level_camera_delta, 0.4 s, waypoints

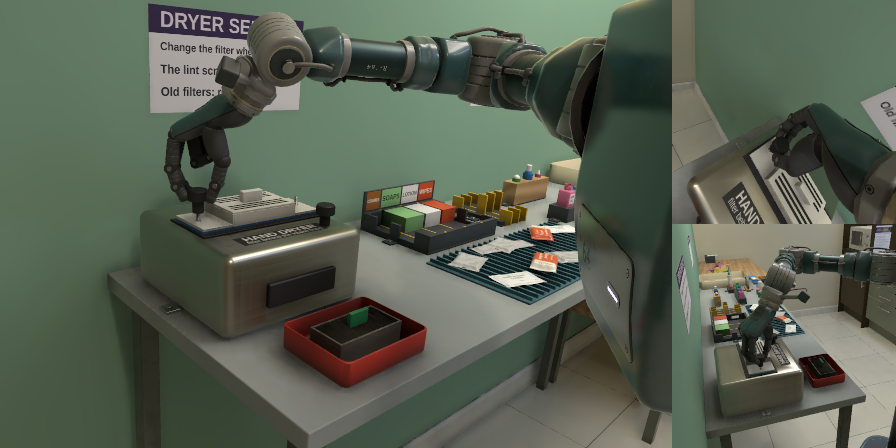R -174 205 752, 0 100 1, -96 0 28, 20, tips 15 28 124, 24 63 125, 6 63 125, -10 42 56, -22 42 51. Base. Camera 372, 2 30 95, 100 -8 0

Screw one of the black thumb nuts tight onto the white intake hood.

R500503500500500500485t501518494i499490497m500491496r499500500l500500500 B500500500
